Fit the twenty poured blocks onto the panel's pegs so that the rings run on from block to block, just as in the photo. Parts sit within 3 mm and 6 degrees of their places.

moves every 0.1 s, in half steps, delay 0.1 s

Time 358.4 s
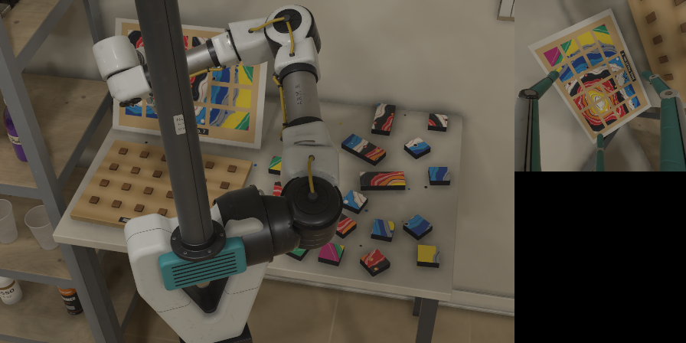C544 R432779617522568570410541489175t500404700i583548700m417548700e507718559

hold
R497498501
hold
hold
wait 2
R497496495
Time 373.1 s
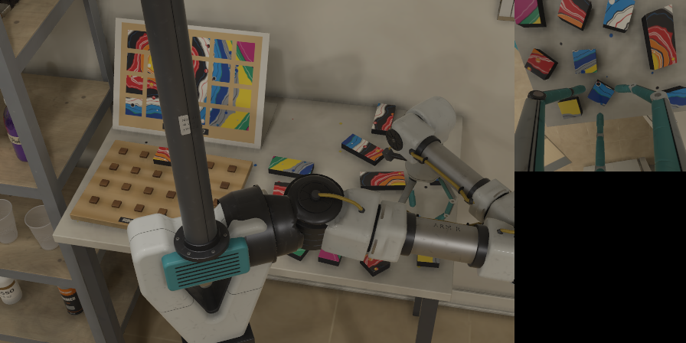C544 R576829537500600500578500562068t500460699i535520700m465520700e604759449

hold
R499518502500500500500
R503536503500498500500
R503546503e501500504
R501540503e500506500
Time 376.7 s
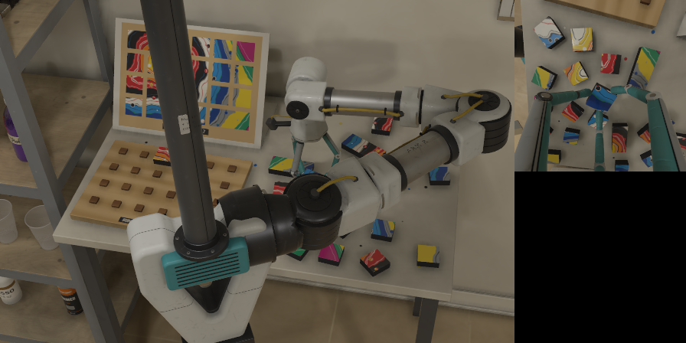C544 R512820564501600500554500584047t500474698i528514699m471514699e591740519

R353496532502476501500e396470611
R355496532501478503500e390476603
R353496532501478503500m511497498e387478595
R353498532501478503500
R353498530502480501500
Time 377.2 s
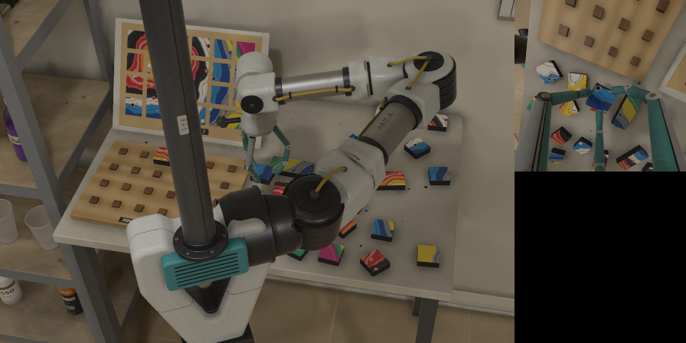C544 R482820571501600500540500592047t500474699i528514699m471514699e565733545

R355500530500482500500i489498498
R358502529500486500500
R374510526501490503500
R394520520501494503500e406512537
R430530513e436514523
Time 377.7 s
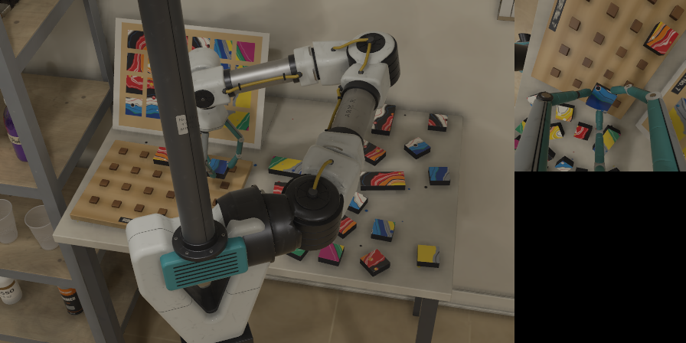C544 R455821577501600500530500595047t500474699i528514699m471514699e541733558

R460534506m511498498
R482528503
hold
hold
R499500497
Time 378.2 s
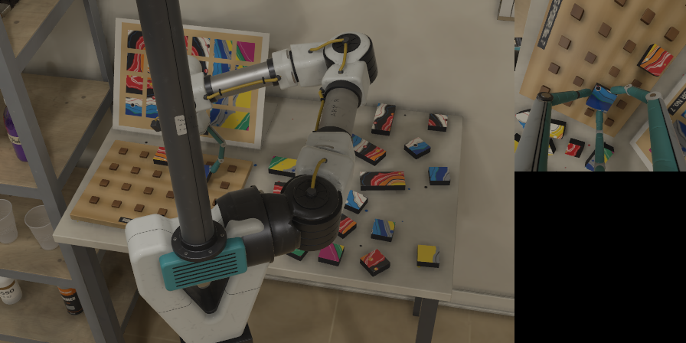C544 R449827579500600500529500596047t500474699i528514699m472515699e536735559

hold
hold
R499508496500502500500i489498498
R501518496500506500500
R501524496
R501522498
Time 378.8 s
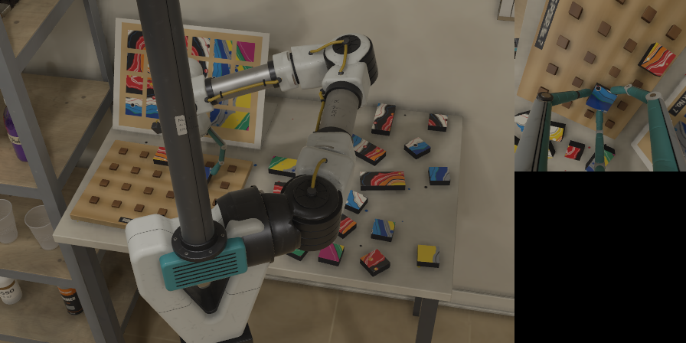C544 R449829579500600500531500595047t500474699i528514699m472515699e536736559

R499518497
R499514497
hold
hold
hold
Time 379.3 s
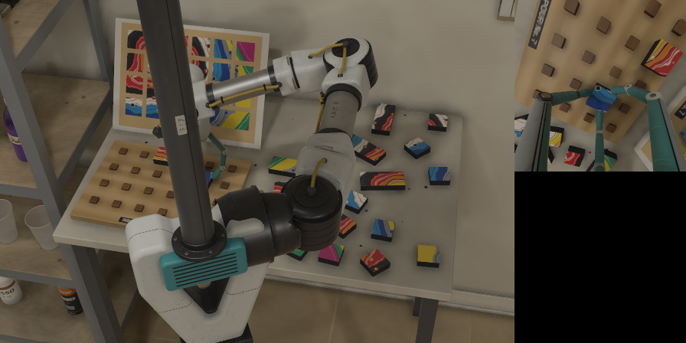C544 R449832579500600500531500595047t500474699i528514699m472515699e536738560

Rt500501500i492499499m508498499
Ri497500500m503499500
Rt500499500i501500500m499500500
Rt500499500i501501500m499501500
Rt500498500i501501500m499501500
Rt500497500i502502500m498502500
Rt500497500i502502500m498502500
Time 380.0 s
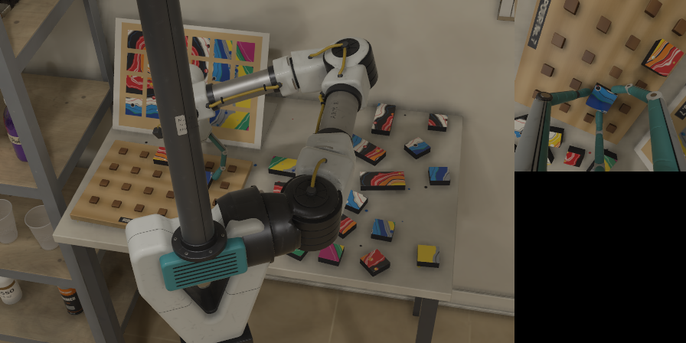C544 R449832579500600500531500595050t500472699i530515700m470515700e536738560

Rt500497500
Rt500496500i500501500m501501500
Ri499501500
R499494497t500495501i501502500m500501500
R499474497t500493501i504503500m496503500
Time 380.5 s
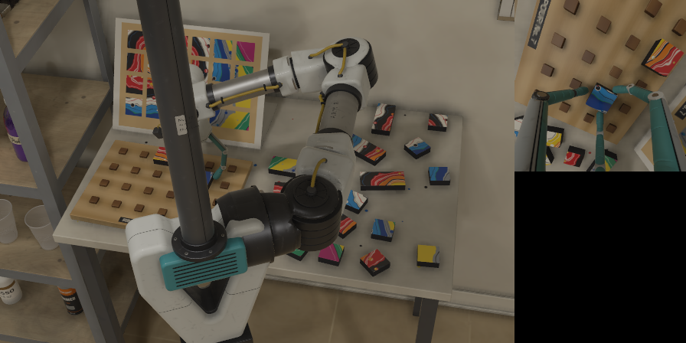C544 R449832579500600500531500595057t500466699i531517700m469517700e536738560

R503450497
R522436497
R549434497i501501500
R587448497500498500500e587476465
R621464497500496500500e610486452
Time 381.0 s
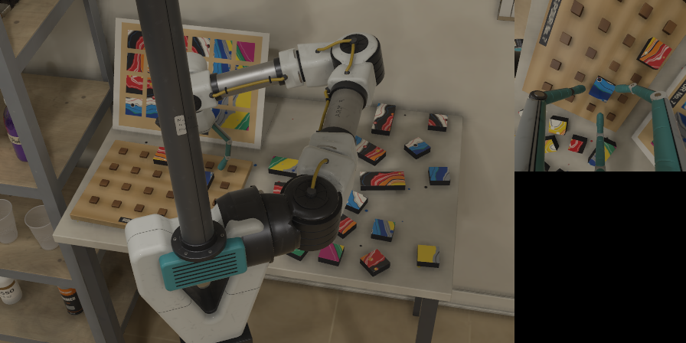C544 R453823579500600500532500595067t500460700i535520700m465520699e540735558

R642480496500494500500e625498440
R651490495499494497500e630504431
R655496496499492497500
R655498496501492498500
R655498496501492498500
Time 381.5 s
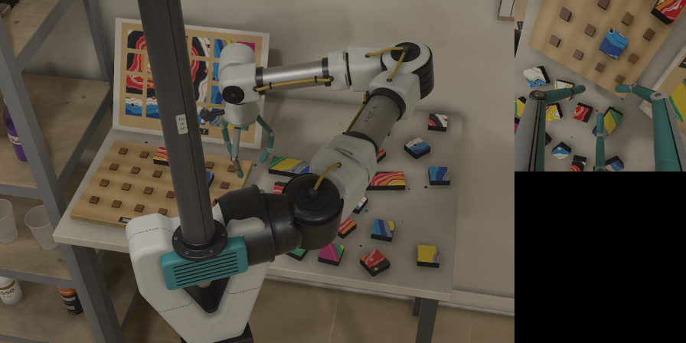C544 R480820579500600500528500596068t500460700i535520700m465520699e563733547

R655498496500492500500
R655496496499492497500
R655496496499490497500
R653496495501490498500
R656498494501492498500
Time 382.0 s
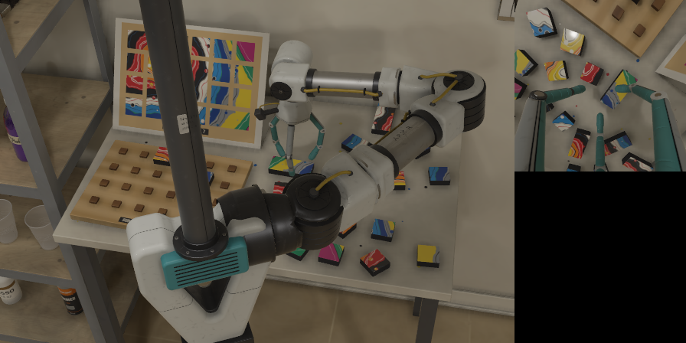C544 R510820579500600500522500598068t500460700i535520700m465520699e584738529

R656498494501492498500
R656498494501492498500
R655498496501492498500
R655498496500492500500
R655498496499492497500
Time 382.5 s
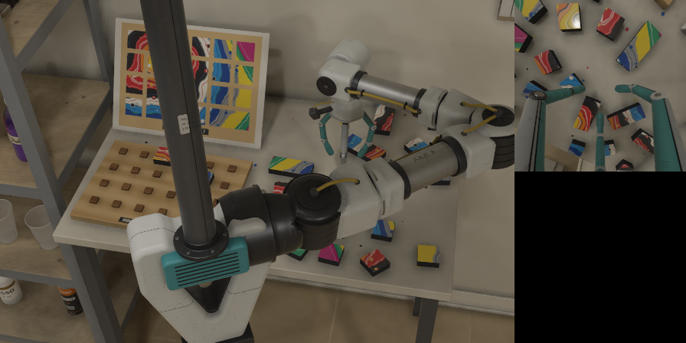C544 R544820578499600501516500599068t500460700i535520700m465520699e599744504

R656498494499492497500e526522420
R655496496501492498500e522524427
R655496496501492498500e517524434
R655498496501492498500e512520443
R653504495e511516455
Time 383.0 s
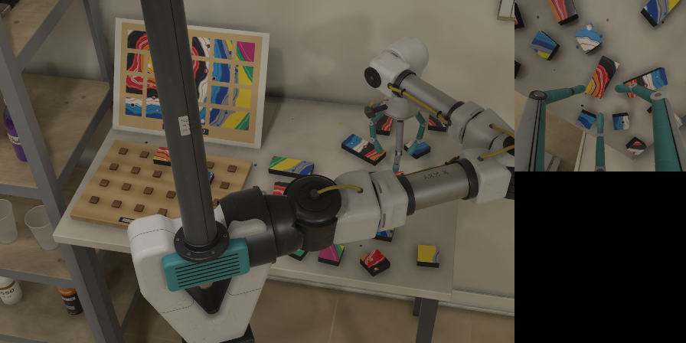C544 R574820578499600500511500599068t500460700i535520700m465520699e604748490

R638516495501496498500e507512466
R620528495e504508480
R581540497e502506488
R546546496
R518536497
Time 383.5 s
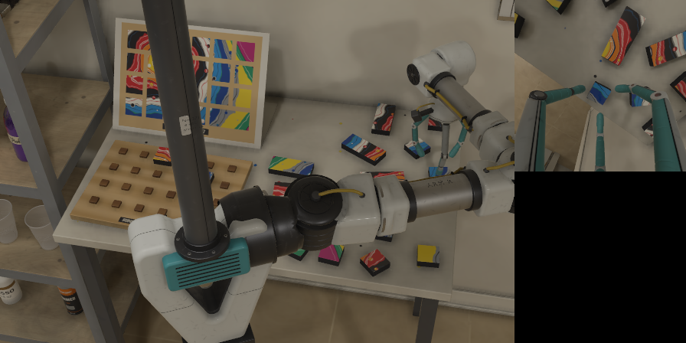C544 R594825578499600500509500600068t500460700i535520700m465520699e605750486

R505520497
hold
R499502497500500500500
hold
hold
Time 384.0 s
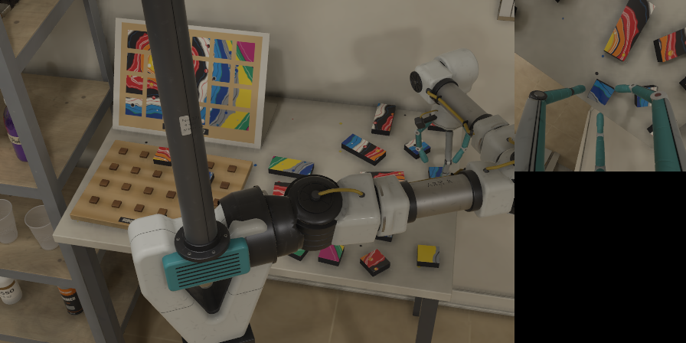C544 R596829578500600500509500600068t500460700i535520700m465520699e605750485

R497516501500498500500
R497534503
R497542503500496500500
R497538501
R499524497
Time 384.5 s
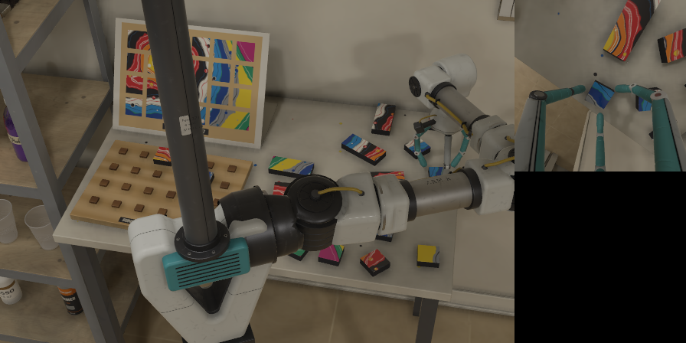C544 R596834578500600500507500600068t500460700i535520700m465520699e605750486

hold
hold
Rt500503500i497499500m502499500
Rt500509500i493496500m507496500
Rt500502500i498499500m502499500
